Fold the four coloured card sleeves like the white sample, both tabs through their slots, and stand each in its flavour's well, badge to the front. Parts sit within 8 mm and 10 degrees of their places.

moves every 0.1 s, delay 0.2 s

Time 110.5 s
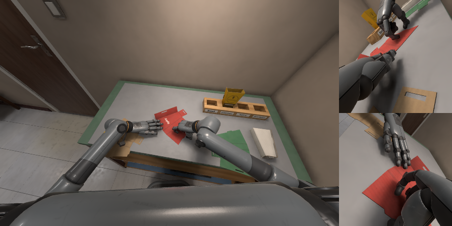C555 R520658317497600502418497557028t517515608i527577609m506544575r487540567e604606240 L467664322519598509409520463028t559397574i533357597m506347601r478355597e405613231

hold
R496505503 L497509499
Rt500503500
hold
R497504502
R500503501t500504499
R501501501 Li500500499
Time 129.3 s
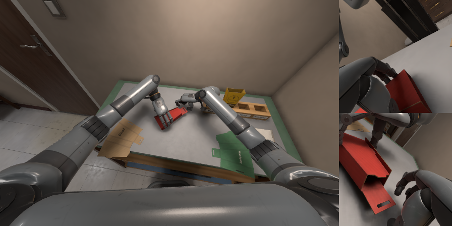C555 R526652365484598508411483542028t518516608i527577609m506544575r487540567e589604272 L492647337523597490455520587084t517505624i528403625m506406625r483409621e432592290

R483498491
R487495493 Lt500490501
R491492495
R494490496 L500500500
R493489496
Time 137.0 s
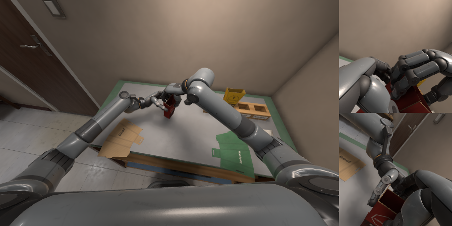C555 R503614342490599506417488554043t517517624i526577625m506575624r485574621e592601274 L501617346593514465464504407084t517505623i528403625m506406625r483409621e405602264

Rt500504500i499494500m500495500r500495500
Rt500499500i499494500m500495500r500495500
Ri499493500m500501500r500501500 Lt500491502
Ri499493500m500501500r500501500 Lt500496501i500502501m500501500r500501500
Rt500504499i500498499m500499499r500499500 Lt500500499i500499500m500499500r500499500
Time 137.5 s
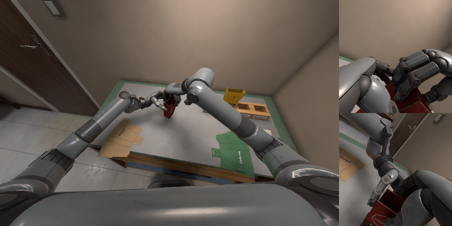C555 R503613342490599506417488554032t517519624i525567625m506567625r486567621e592601274 L502617346592513464464503407084t517505623i528403625m506406625r483409621e405602264

Rt500509499i500497498m500497499r500499500 Lt500501500
Rt501513498i500495498m500496499r500498499 Lt500502500i500498500m500498500r500498500
Ri499493498r500498499 L499500500i500498500m500498500r500497500
Rm500496499 Lt500503500i500498500m500496500r500496500
Rr500499500 Lt500507498i501492498m500488500r499489500
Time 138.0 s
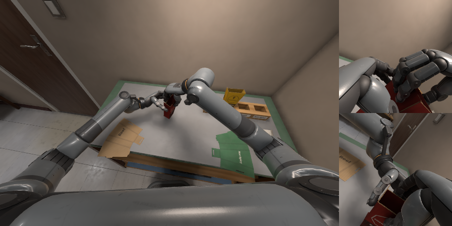C555 R503614342490599506417488554030t517520623i525566625m506567624r486568621e592601274 L501617346593513465464504407088t517507623i528401625m506405625r483408621e405602264

Lt500513494i501487494m500484496r498484497
Lt500516493i501487493m500484493r498481493
Lt500516491i502484489m500482489r498485492
Lt500516489i502486490m500485490r498481487
Lt500511491i501488491m500491493
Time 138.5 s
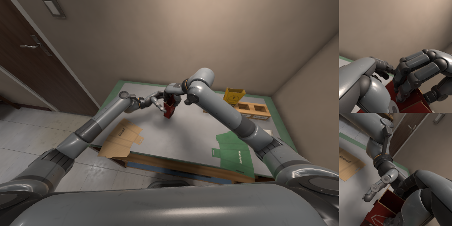C555 R503614342490599506417488554029t517520623i525565625m506566624r486567621e592601274 L501617346593514465464504407096t516520618i530389620m506388621r482390619e405602264

Lt500513490i501491493m500492493r499490492
hold
Li500498498
hold
hold
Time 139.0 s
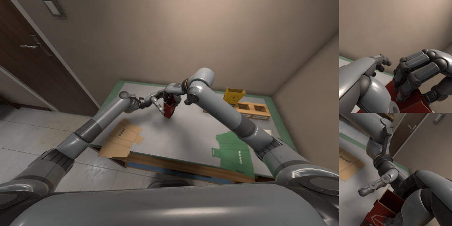C555 R503614342490599506417488554029t517520623i525565625m506566624r486567621e592601274 L501617346593514465464504407096t517533611i532371607m506370608r480370605e405602264

Lt500501499
hold
L499499500
L493498502
L485498505
R505497499 L475497509500500501500
R511492498 L464497511501501502500
R521487496 L454498509506503505500
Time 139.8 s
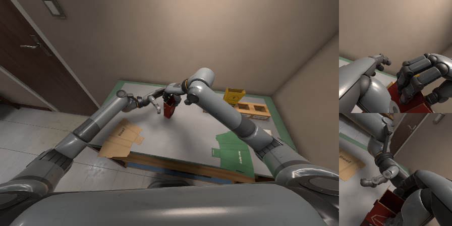C555 R503613342490599506417488554029t517520623i525565625m506566624r486567621e592601274 L497617347592514464464503407096t517536606i532370607m506369607r479369604e404601263

R530483494500501500500 L445503504512507509500e487487502
R542483494500506500500 L441508499517510513500e485484502
R554486494499512500500 L439511495521512516500e485484501
R561491496499517500500 L440513491522513517500e486485499
R565495497500521500500 L439514490523513518500e486484497
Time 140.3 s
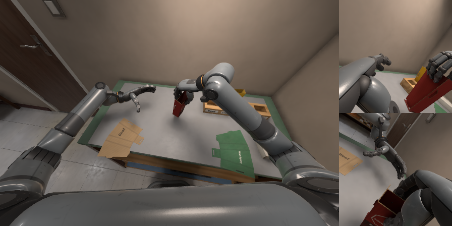C555 R520606340490599507420488559029t517520623i525565625m506566624r486567621e601598268 L469619350584536460452515413096t517537606i532370607m506369607r479369604e398595264

R566498498500522500500e517499457 L439514490523513518500
R566499498500523500500 L439515490523513518500
R565499499500523499500 L440516490523513518500
R565498499500523499500 L441516489523513519500
R566498499499523500500 L441516489522512518500
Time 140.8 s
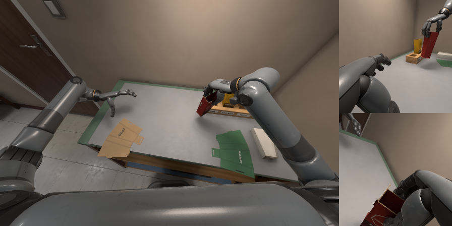C555 R555604338492599510449488585029t517520623i525565625m506566624r486567621e612597246 L435628345557576468427528437096t517537606i532370607m506369607r479369604e390588262

R567499499500524500500 L442516488522512518500e487489486
R566499499500523500500 L449515489519511516500e488489486
R567499499500523499500 L456512491516510514500
R566500502500523500500 L466510494513508511500
R565501505502522500500 L475507496510505508500
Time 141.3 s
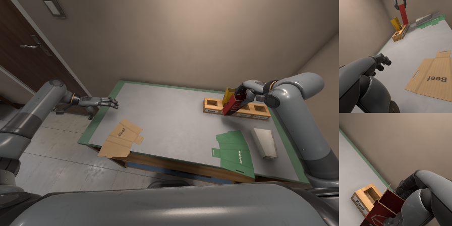C555 R590602338497599512488488599029t517520623i525565625m506566624r486567621e613597230 L404637340525597493409521466096t517537606i532370607m506369607r479369604e384582255

R553503513506517499500 L485504497506503505500
R534505524510511498500
R519507528512506498500 L500501500
R509507524510502498500
R503505515507501498500
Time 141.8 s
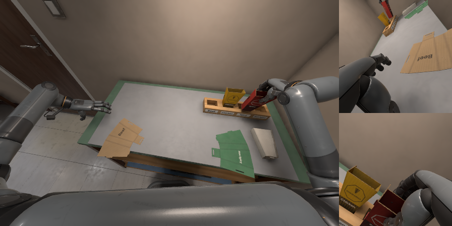C555 R617603345502597522517478596029t517520623i525565625m506566624r486567621e612598229 L394640339515599505404515475096t517537606i532370607m506369607r479369604e382581251

R500501507
hold
hold
R500501500
hold
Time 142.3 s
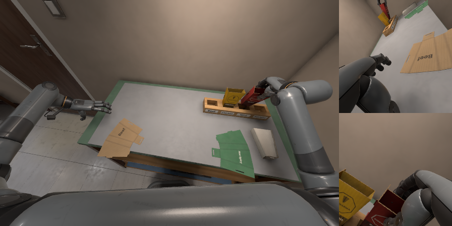C555 R618605351505595530518469593029t517520623i525565625m506566624r486567621e609601231 L394640339515599504404515475096t517537606i532370607m506369607r479369604e382581251

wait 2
R501501500
hold
R500500500
hold
R500501499
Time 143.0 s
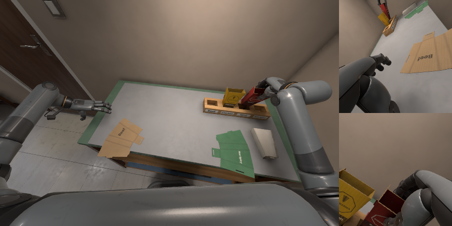C555 R619605351505595530518469593029t517520623i525565625m506566624r486567621e609601231 L395640339515599504405515475096t517537606i532370607m506369607r479369604e382581250

R499505494500498498500
R499510490501497497500
R499514490503498498500
R499515492503499499500
R499510494
R499504496499500500500
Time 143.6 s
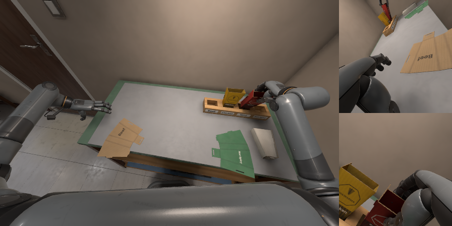C555 R618610347507594533515467593029t517520623i525565625m506566624r486567621e607604224 L395640339515599504405515475096t517537606i532370607m506369607r479369604e382581251

R500502504495500501500
R501504512491500502500
R503506519487500502500
R504507522484500502500
R504507522484500502500
